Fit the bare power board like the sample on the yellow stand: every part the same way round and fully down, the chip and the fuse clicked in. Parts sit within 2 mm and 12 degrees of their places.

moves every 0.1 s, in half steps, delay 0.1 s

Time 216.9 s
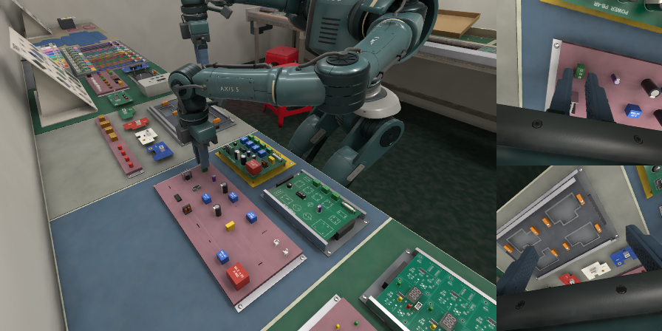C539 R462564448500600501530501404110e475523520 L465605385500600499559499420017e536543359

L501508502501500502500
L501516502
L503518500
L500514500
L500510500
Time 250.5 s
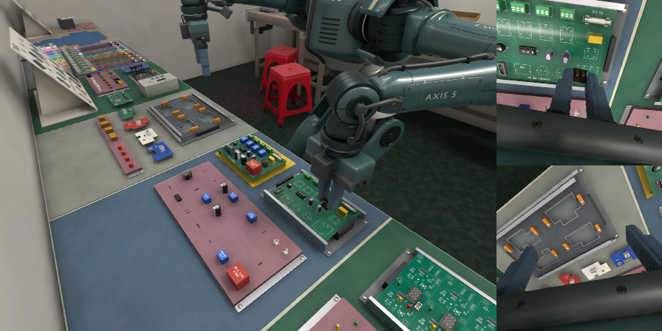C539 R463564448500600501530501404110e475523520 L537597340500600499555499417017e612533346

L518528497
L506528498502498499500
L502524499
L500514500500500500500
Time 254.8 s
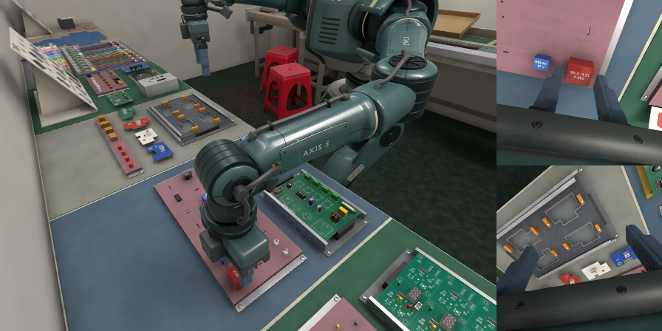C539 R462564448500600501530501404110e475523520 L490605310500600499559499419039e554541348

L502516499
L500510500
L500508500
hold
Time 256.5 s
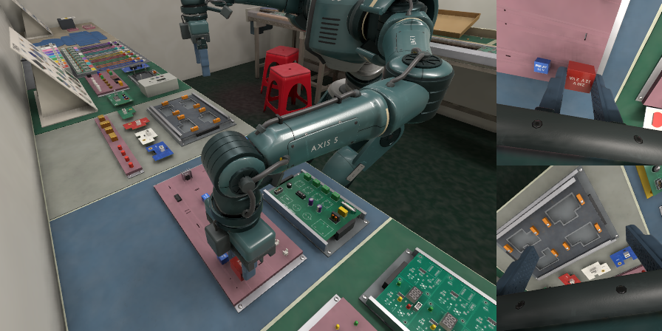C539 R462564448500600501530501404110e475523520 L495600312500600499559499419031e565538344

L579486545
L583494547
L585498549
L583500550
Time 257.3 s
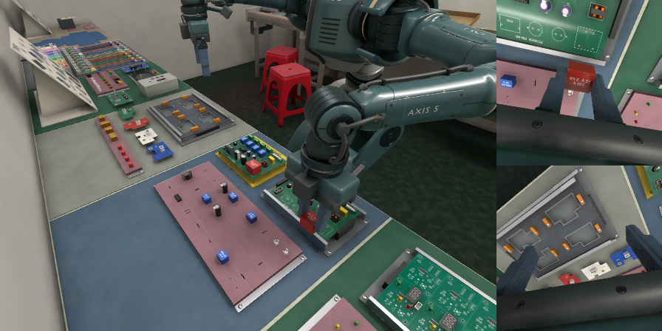C539 R462564448500600501530501404110e475523520 L528597332500600499559499419031e604534344

L522516513
L508520504
L502522499
L500518500
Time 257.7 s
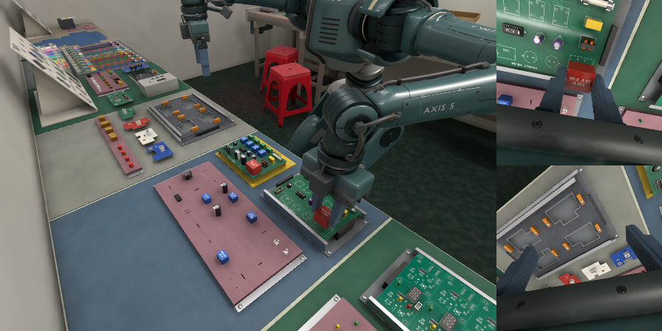C539 R462564448500600501530501404110e475523520 L532601335500600499559499419031e606534345

L500510500
hold
hold
L499500498
L499502498502500499500
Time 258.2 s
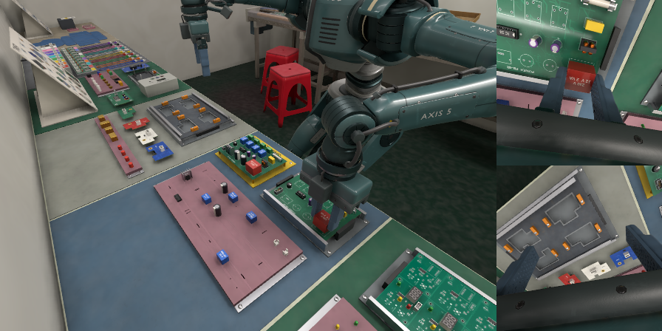C539 R462564448500600501530501404110e475523520 L532603335500600499559499419031e606534345

L500504500
L500506500
L498508501
L498506501
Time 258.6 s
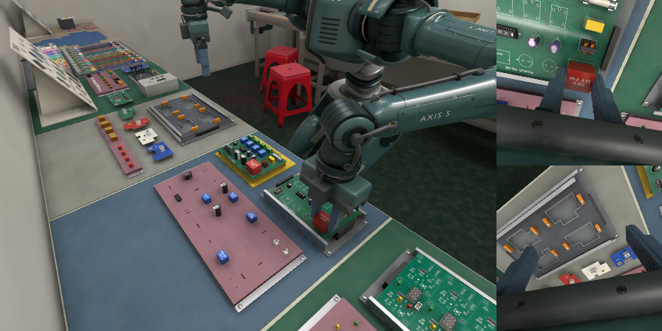C539 R462564448500600501530501404110e475523520 L532604335500600500559500419031e605535344

L500504500
hold
hold
L500500500500500500510
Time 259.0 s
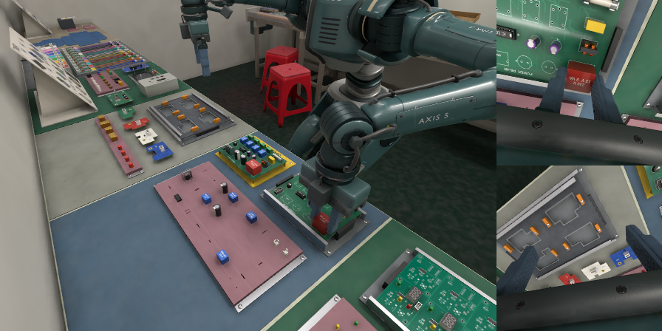C539 R462564448500600501530501404110e475523520 L532605335500600500559500419031e605535344

L500500500500500500508
hold
hold
L500498500
L500488500
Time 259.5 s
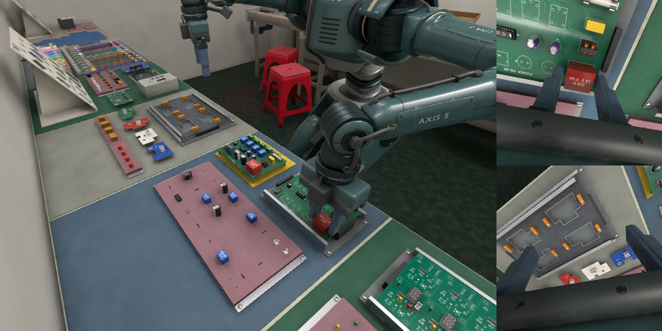C539 R462564448500600501530501404110e475523520 L532605335500600500559500419039e605535344

L500476500
L497472502
L491472504
L470476507
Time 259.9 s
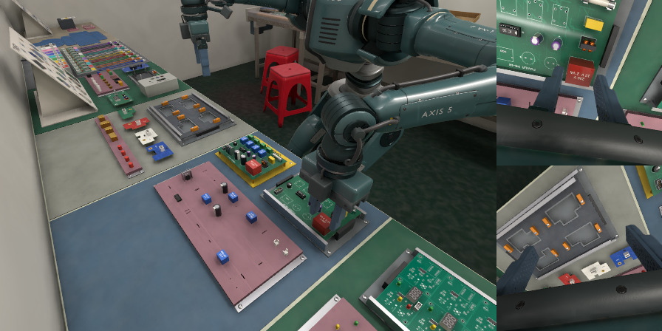C539 R462564448500600501530501404110e475523520 L532600335500600500559500419039e605534344

L447482513
L422490519
L404494522e408508487
L395498527e398504494
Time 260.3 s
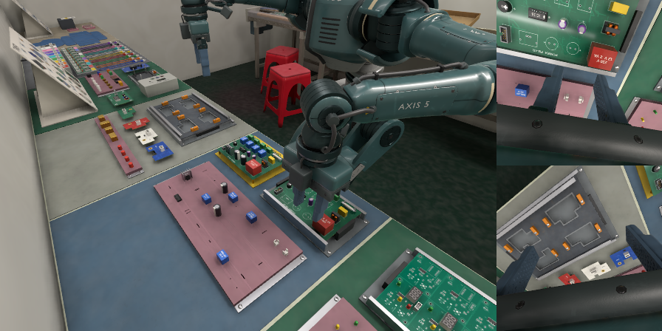C539 R462564448500600501530501404110e475523520 L519597338500600500559500419039e591536342

L392500526
L395504527
L395506527
L401512525498500501500
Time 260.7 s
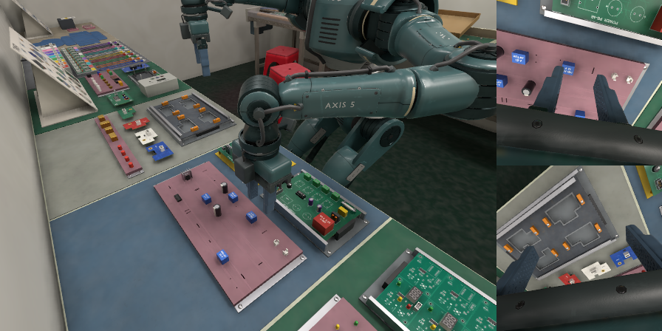C539 R462564448500600501530501404110e475523520 L496597343501600500559500420039e568538343

L413518521
L435522517
L460522510
L482516503
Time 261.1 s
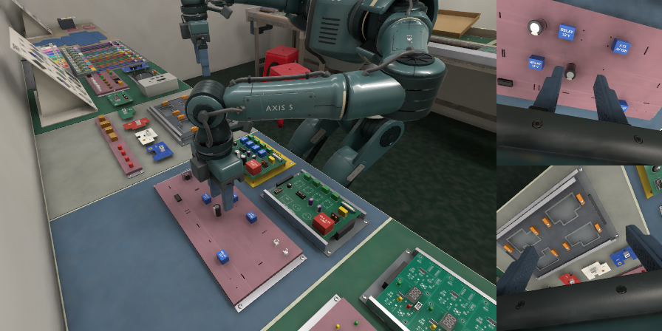C539 R462564448500600501530501404110e475523520 L479601347501600499559499419039e553540348

hold
hold
hold
L500508500500500500484
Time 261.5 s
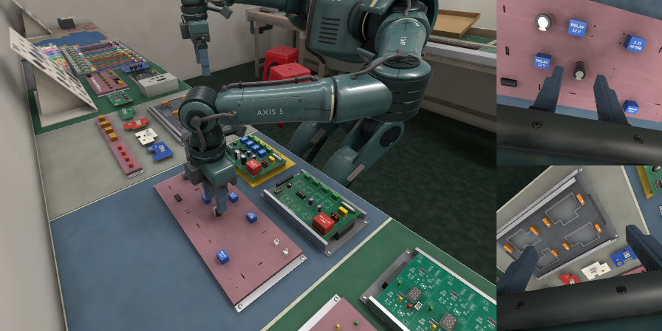C539 R462564448500600501530501404110e475523520 L478602347500600499559499419039e553541349

L500516500
L500518500
L500514500
L500508500
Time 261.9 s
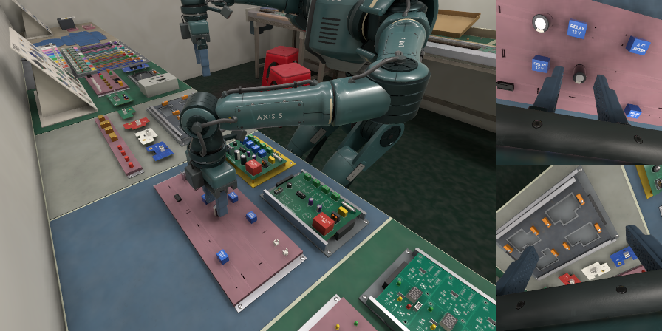C539 R462564448500600501530501404110e475523520 L478606347500600499559499419039e553542349

L500506500
hold
hold
hold
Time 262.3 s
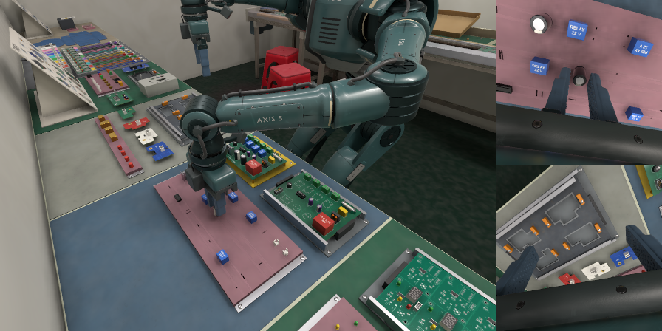C539 R462564448500600501530501404110e475523520 L478606347500600499559499419023e553542349

hold
hold
L500500500500500500486
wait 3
L500494500
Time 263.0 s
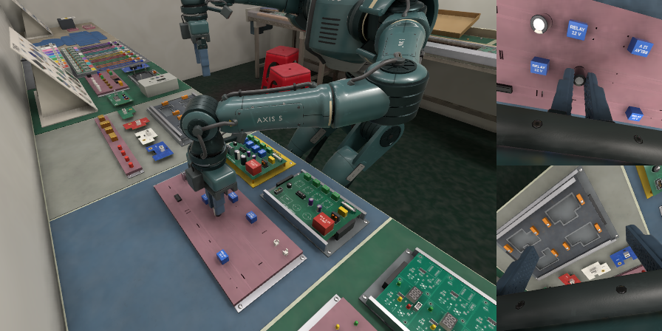C539 R462564448500600501530501404110e475523520 L478606347500600499559499419015e553542349

L500482500500500500493
L504470499500506500500
L516468498500516500500
L538470497500534500500e537480482
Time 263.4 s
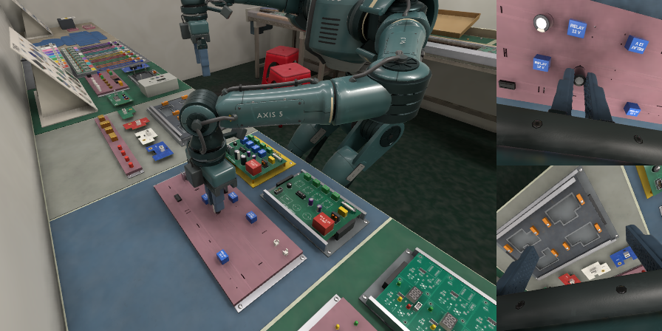C539 R462564448500600501530501404110e475523520 L479602347500600499557499418015e554541348

L560472493500556500500
L580480490500572500500
L590488490502584499500
L594494489502588499500
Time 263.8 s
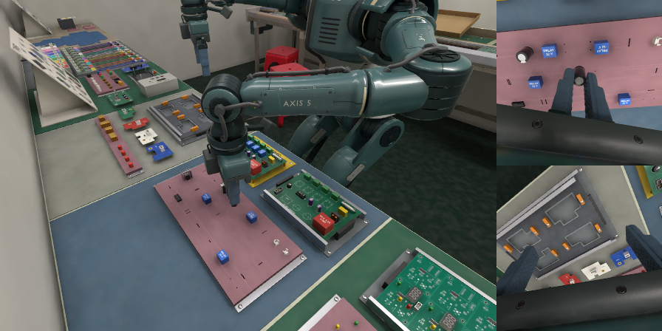C539 R462564448500600501530501404110e475523520 L492597346499600499517499401015e570538343

L594498489502588499500
L596500488499590498500
L593500490499588498500
L583502490502580499500
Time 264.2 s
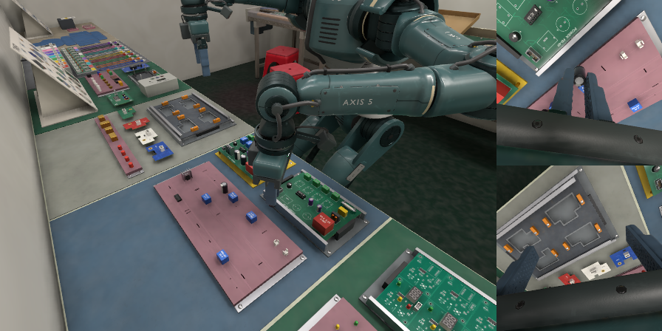C539 R462564448500600501530501404110e475523520 L513596344500600500453500412015e590536342

L570504493502566499500
L546510495500546500500
L525516496500526500500
L509522498
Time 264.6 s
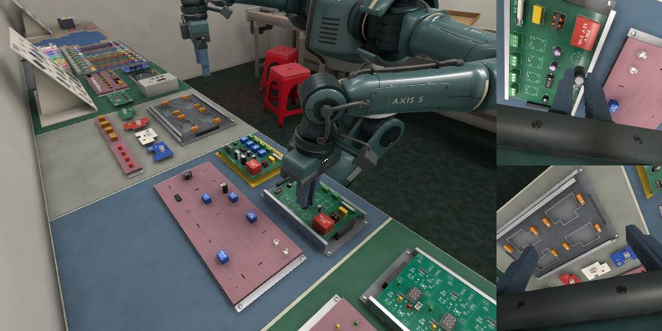C539 R462564448500600501530501404110e475523520 L525597343500600501421500439015e601535343

L502524499
L500518500
hold
hold
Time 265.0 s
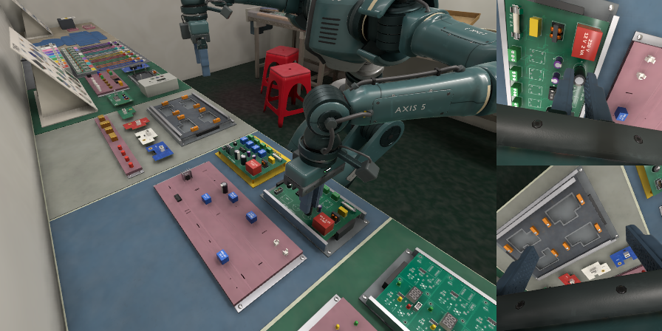C539 R462564448500600501530501404110e475523520 L526602342500600501420501441015e600535343

hold
L497502500499502498500
L497504500500502497500
L500506500
L500506500
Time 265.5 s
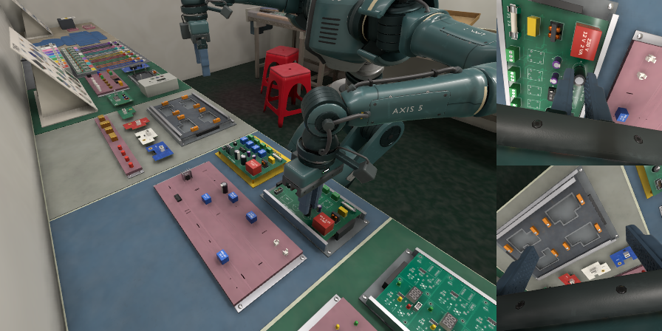C539 R462564448500600501530501404110e475523520 L526602342501600501419502441015e599536343

L500506500
L500508500
hold
hold
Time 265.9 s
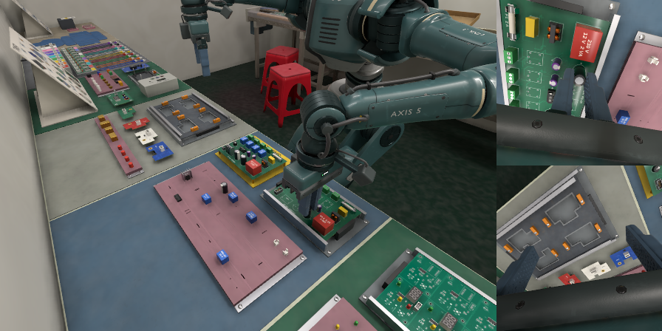C539 R462564448500600501530501404110e475523520 L526604343501600501419502441015e599536343

L500500500500500500513
hold
hold
hold
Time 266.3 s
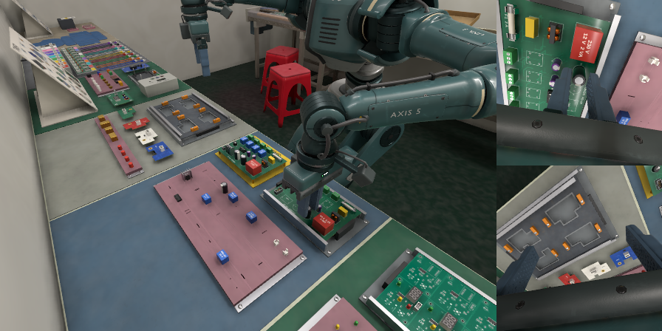C539 R462564448500600501530501404110e475523520 L526604343501600501419502441028e599536343

L500498500
L500488500
L498478501
L489474506
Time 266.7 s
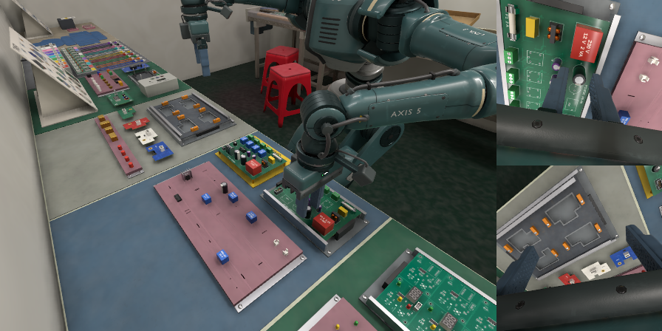C539 R462564448500600501530501404110e475523520 L526602343501600501419502441028e599536343

L477476512
L455480524
L432484533
L417492543e415502494
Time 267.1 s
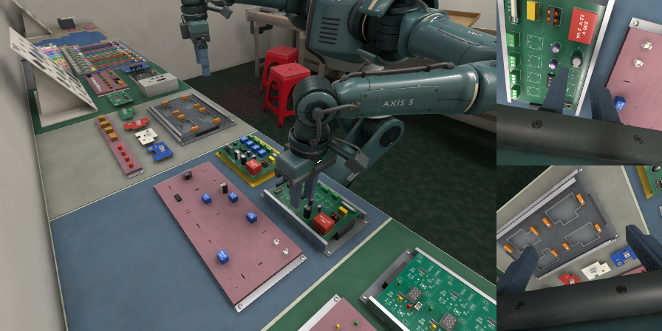C539 R463564448500600501530501404110e475523520 L519597346501600501419502441028e591537342

L412498546
L409498546
L411500547
L409500549
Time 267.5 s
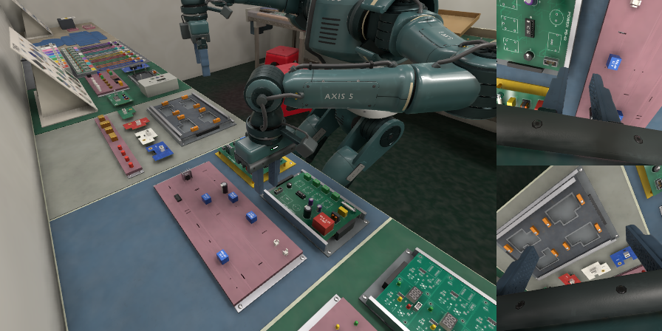C539 R462564448500600501530501404110e475523520 L500597355502600501419502441028e571537343

L409500546500500503500
L409500546
L411502547
L412502546e409498546
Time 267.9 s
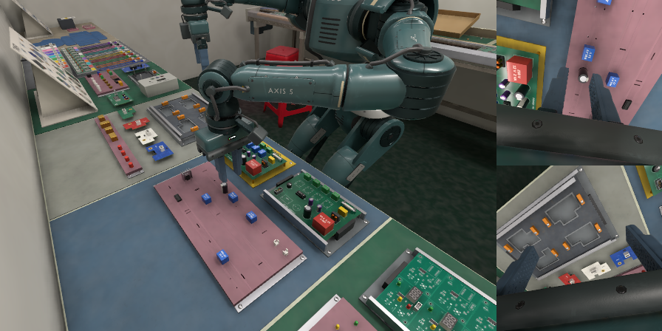C539 R462564448500600501530501404110e475523520 L481597365501600501419501441028e551539349

L411506545
L417512543
L425520539
L444522529
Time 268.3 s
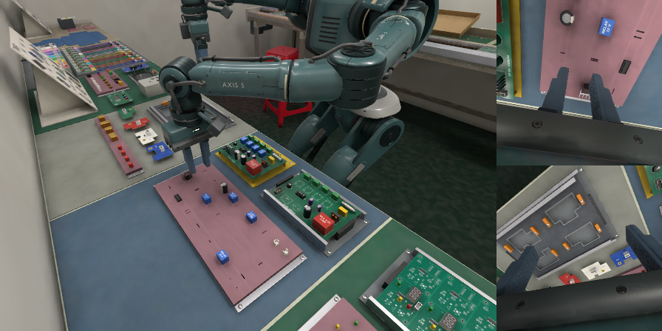C539 R462564448500600501530501404110e475522520 L462599374501600501419501441028e534540361

L466522518
L485514506
hold
L500500500498498501500
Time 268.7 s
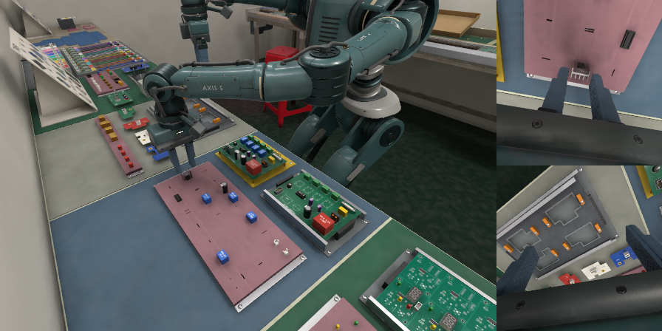C539 R462564448500600501530501404110e475522520 L456602377501600501419501441028e529541365

L500500500
L500500500500500500500
hold
L500502500
L500510500
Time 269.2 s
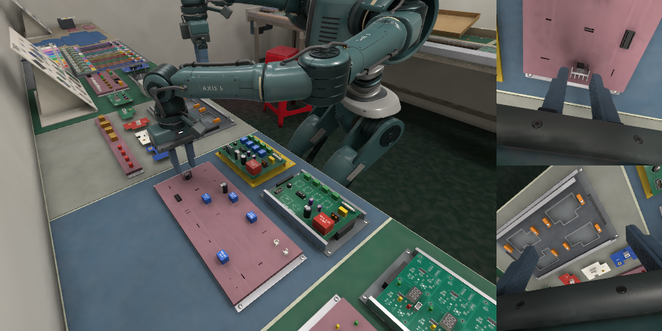C539 R462564448500600501530501404110e475522520 L456602377501600500419501441028e529541365

L500516500
L500518500
L498514501
L498510501
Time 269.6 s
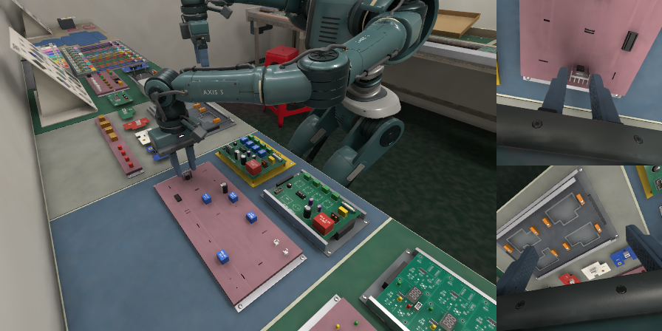C539 R462564448500600501530501404110e475522520 L456606377501600500419501441028e529543365

L500506500
hold
hold
hold
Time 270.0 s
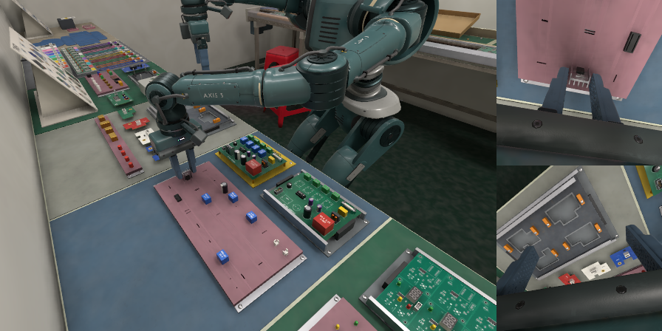C539 R462564448500600501530501404110e475522520 L456607377501600500419501441028e529543366

L500500500500500500488
hold
hold
hold
L500494500
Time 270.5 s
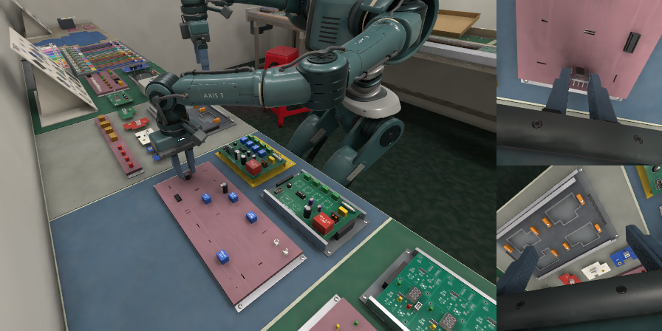C539 R462564448500600501530501404110e475522520 L456607377501600500419501441022e529543366

L500482500
L506470498500494500490
L518466494500486500500
L538470484500472500500e535480464
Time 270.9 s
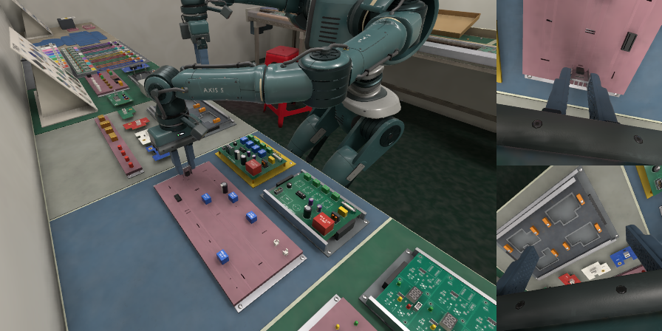C539 R462564448500600501530501404110e475522520 L457601377500600500422500437022e531541363

L562474476500454500500
L582480469500440500500
L592486463502432499500
L598494461502428499500
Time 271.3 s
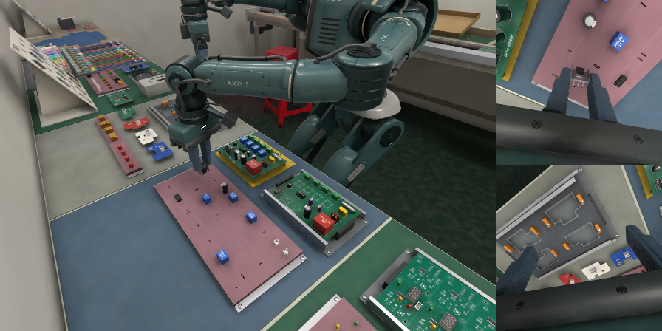C539 R462564448500600501530501404110e475523520 L473597371500600500453500412022e546539352

L600498460502426499500
L600502460500424497500
L598502461500426497500
L598500461500426500500e599486475
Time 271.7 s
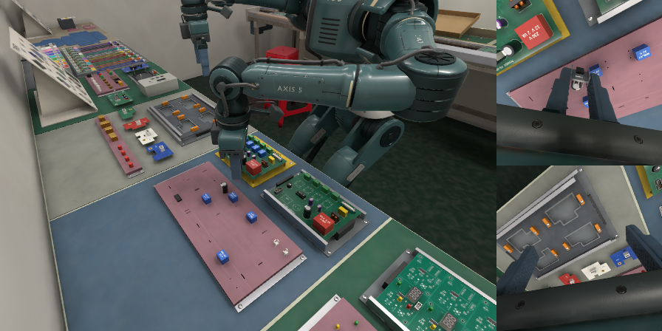C539 R462564448500600501530501404110e475523520 L494597363500600500506500400022e567539344

L598500461500426500500
L589502465500434500500
L572506473502446499500
L548510481502462499500
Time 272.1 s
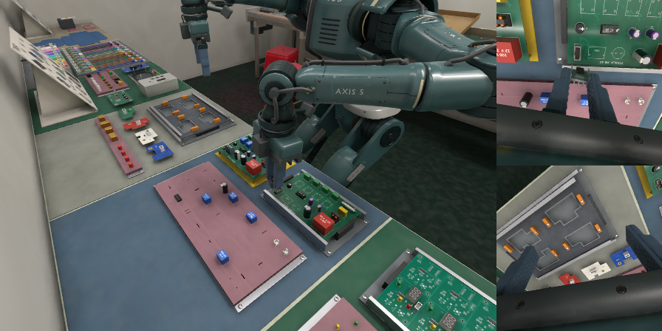C539 R462564448500600501530501404110e475523520 L513597356500600500552500414022e587537342

L524514489500480500500
L509520496
L502524499
L500518500
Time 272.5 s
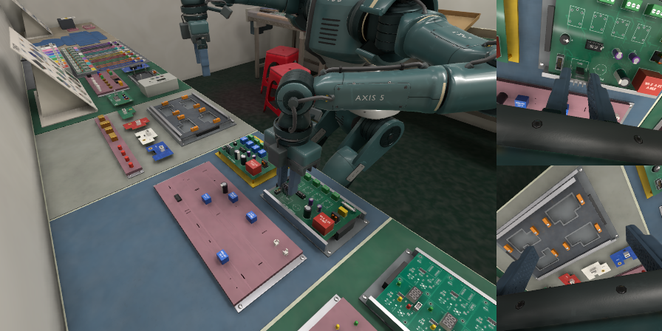C539 R462564448500600501530501404110e475523520 L516601355500600500559500419022e590537342

L500508500
L500502500
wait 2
L498502501499500498500
L498504501497500500500
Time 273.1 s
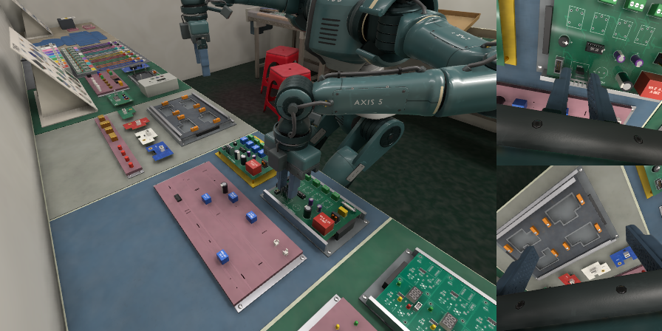C539 R462564448500600501530501404110e475523520 L516602355500600500559500419022e590537342

L500506500
L502506499
L500508500
L500508500
